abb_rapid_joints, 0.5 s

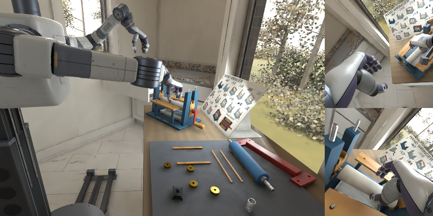R joints 81 -6 -94 63 43 -53 59, 649 194 961, 16 8 -98, 88 43 18, 52, tips 15 13 124, 24 80 125, 6 80 125, -10 41 66, -22 39 60. L joints 93 73 -57 119 77 -100 51, 471 350 1219, 0 0 -100, -98 -20 0, 42, tips 15 -18 125, 21 -75 125, 4 -76 125, -12 -76 122, -27 -78 109. Torso joints 729. Base. Camera 292 -714 1258, 28 89 -35, 96 -28 4
T_ROB_R: MoveAbsJ [80.8,-5.9,-93.8,62.9,43.3,-52.6,59.4], vmax, fine, tool0;
T_ROB_R: g_MoveTo 52.0;
T_ROB_R: Set_thumb [15.1,13.1,124.5];
T_ROB_R: Set_index [23.7,80.0,125.2];
T_ROB_R: Set_middle [5.9,80.3,124.9];
T_ROB_R: Set_ring [-9.7,40.7,65.7];
T_ROB_R: Set_little [-21.6,39.0,60.2];
T_ROB_L: MoveAbsJ [93.4,73.2,-57.2,119.1,77.3,-100.1,51.3], vmax, fine, tool0;
T_ROB_L: g_MoveTo 42.1;
T_ROB_L: Set_thumb [15.2,-18.4,124.6];
T_ROB_L: Set_index [21.1,-75.2,125.2];
T_ROB_L: Set_middle [4.2,-75.8,125.3];
T_ROB_L: Set_ring [-12.4,-75.9,121.7];
T_ROB_L: Set_little [-27.4,-78.0,108.8];
Set_torso [728.7];
Set_base [0.0,0.0,0.0];

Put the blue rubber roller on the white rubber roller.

T_ROB_R: MoveAbsJ [76.2,-6.4,-92.1,61.0,38.8,-51.6,58.6], vmax, fine, tool0;
T_ROB_R: g_MoveTo 51.9;
T_ROB_R: Set_thumb [14.9,12.3,123.6];
T_ROB_R: Set_index [23.6,79.3,125.4];
T_ROB_R: Set_middle [5.8,80.4,124.9];
T_ROB_R: Set_ring [-9.8,40.8,65.6];
T_ROB_R: Set_little [-21.3,38.2,59.7];
T_ROB_L: MoveAbsJ [93.4,73.3,-57.2,119.2,77.3,-100.1,51.3], vmax, fine, tool0;
T_ROB_L: g_MoveTo 42.3;
T_ROB_L: Set_thumb [15.6,-17.6,124.2];
T_ROB_L: Set_index [20.8,-74.6,125.8];
T_ROB_L: Set_ring [-12.4,-75.7,121.7];
Set_base [0.0,0.1,0.0];
